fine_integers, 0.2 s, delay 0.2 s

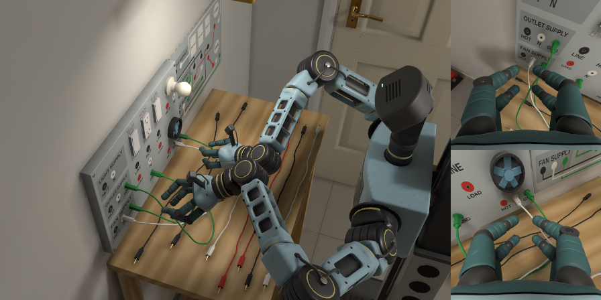R 556 15 119, 83 -30 -47, -42 -89 -17, 20, tips 19 -18 131, 19 18 131, -19 18 131, -19 -18 131. L 548 293 204, 81 28 -52, 40 -90 14, 20, tips 19 18 131, 19 -18 131, -19 -18 131, -19 18 131. Base. Camera 174 963 1169, 23 -66 -71, -94 -33 0
55567,1456,11877,25293,-7053,15711,2002,1857,-1832,13099,1857,1790,13113,-1857,1822,13109,-1857,-1828,13112,54812,29292,20394,-25880,-6573,-15002,1955,1857,1810,13115,1857,-1765,13133,-1857,-1821,13086,-1857,1815,13095,0,0,0

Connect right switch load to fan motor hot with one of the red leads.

50614,-7630,10107,22652,-10801,13508,2014,1857,-1840,13097,1857,1804,13108,-1857,1836,13104,-1857,-1845,13108,49857,30542,17124,-23582,-10167,-12797,1994,1857,1818,13112,1857,-1850,13128,-1857,-1836,13081,-1857,1832,13091,3,-2,0
